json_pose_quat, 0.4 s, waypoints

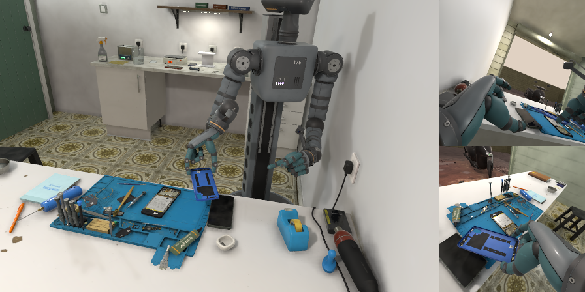R 392 -366 75, 41 3 -91, 3 -100 -1, 42, tips 15 9 124, 15 87 125, 6 45 63, -10 42 56, -22 42 51. L 425 -126 101, 21 -96 -20, -83 -6 -56, 56, tips 15 2 124, 15 -95 125, 6 -43 75, -10 -40 66, -22 -39 60. Camera 1206 -467 558, -88 17 -43, 16 99 5
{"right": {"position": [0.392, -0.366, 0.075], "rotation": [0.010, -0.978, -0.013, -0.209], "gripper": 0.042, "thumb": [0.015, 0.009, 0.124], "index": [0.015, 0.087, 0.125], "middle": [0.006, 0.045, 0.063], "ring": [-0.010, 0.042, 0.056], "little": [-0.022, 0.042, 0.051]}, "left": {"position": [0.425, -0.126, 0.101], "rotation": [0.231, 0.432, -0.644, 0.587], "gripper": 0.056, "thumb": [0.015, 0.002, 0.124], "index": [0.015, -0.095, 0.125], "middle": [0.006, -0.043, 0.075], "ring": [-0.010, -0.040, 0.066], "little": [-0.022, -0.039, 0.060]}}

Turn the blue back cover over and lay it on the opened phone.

{"right": {"position": [0.401, -0.354, 0.109], "rotation": [0.079, -0.952, -0.222, -0.195], "gripper": 0.027, "thumb": [0.016, 0.028, 0.122], "index": [0.017, 0.067, 0.123], "middle": [0.006, 0.044, 0.063]}, "left": {"thumb": [0.015, 0.001, 0.124], "little": [-0.021, -0.039, 0.060]}}
